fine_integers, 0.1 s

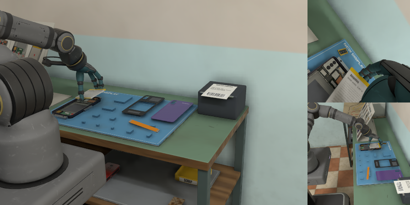R 521 197 872, 0 -11 -99, 100 1 0, 79, tips 12 -7 104, 18 84 105, 3 85 105. Base. Camera -392 -516 1278, 82 44 -36, 46 -89 -3
52126,19693,87167,21564,21757,-1144,7896,1240,-675,10416,1793,8425,10498,339,8537,10517,0,0,0

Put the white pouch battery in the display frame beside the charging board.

48612,22531,86670,21206,21393,-1912,6391,1331,360,10583,1760,7597,10661,334,8328,10532,-15,-17,0
